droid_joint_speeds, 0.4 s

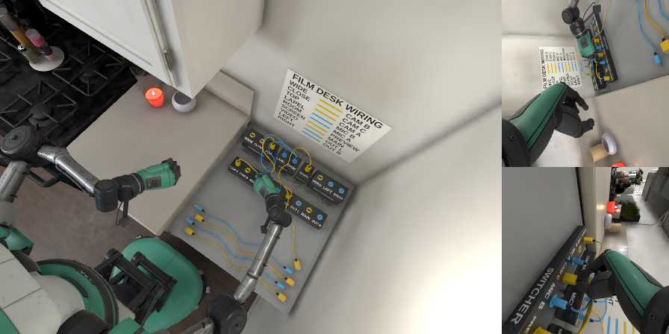R joints 50 33 -28 64 83 -55 -111, 694 -238 75, 75 1 -67, -1 100 0, 0, tips 19 37 125, 25 53 126, 7 45 63, -10 42 56, -22 42 51. L joints 85 35 -72 127 36 -88 10, 478 36 252, 61 41 -68, -54 84 1, 10, tips 15 -30 124, 15 -65 125, 7 -44 74, -10 -40 66, -21 -39 59. Torso joints 288. Base. Camera 352 -287 1028, 34 14 -93, 56 -82 8

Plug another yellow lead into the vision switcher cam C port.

[0.00, 0.00, 0.00, 0.00, 0.00, 0.00, 0.00, 0.87, -0.003, -0.071, 0.014, -0.007, 0.082, 0.016, 0.000, -0.004, 0.026, -0.001, -0.004, 0.016, 0.001, -0.005, 0.016, 0.00, 0.01, 0.00, 0.00, 0.00, 0.00, 0.00, 0.90, 0.000, 0.000, 0.000, 0.000, 0.000, 0.000, 0.000, 0.000, 0.000, 0.000, 0.000, 0.000, 0.000, 0.000, 0.000, 0.001, 0.000, 0.000, 0.000]
